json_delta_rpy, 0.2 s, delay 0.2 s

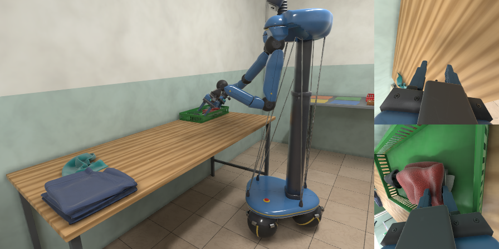R 570 -513 58, 42 48 -77, -25 -75 -61, 29. L 530 270 185, 61 0 -79, -79 0 -61, 45. Base. Camera 166 1757 505, 30 -92 -26, -95 -29 -5

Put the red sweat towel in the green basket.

{"right": {"position": {"x": -6.4, "y": -8.0, "z": 10.6}}}
